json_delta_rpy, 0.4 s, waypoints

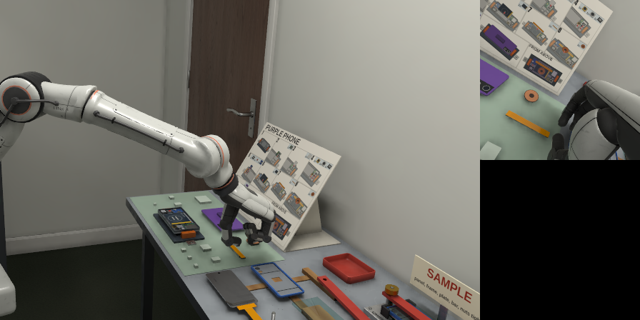R 665 -387 827, 2 7 -100, 97 -26 0, 5, tips 25 47 155, 26 86 156, 9 62 105, -14 57 94, -30 56 85. Base. Camera -102 -1286 1395, 61 75 -28, 79 -61 8

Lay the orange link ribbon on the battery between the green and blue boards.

{"arm": {"position": {"x": 2.3, "y": -12.3, "z": -13.3}, "rotation": {"roll": 0.0, "pitch": 0.0, "yaw": -0.5}, "thumb": {"thumb_x": 0.0, "thumb_y": 0.2, "thumb_z": 0.0}, "index": {"index_x": -0.1, "index_y": 0.3, "index_z": 0.1}, "middle": {"middle_x": -0.1, "middle_y": -0.4, "middle_z": -0.3}, "ring": {"ring_x": 0.0, "ring_y": 0.0, "ring_z": 0.6}, "little": {"little_x": 0.3, "little_y": 0.0, "little_z": 0.1}}, "base": {"forward": -0.1, "left": 0.1, "turn_left": 0.0}}
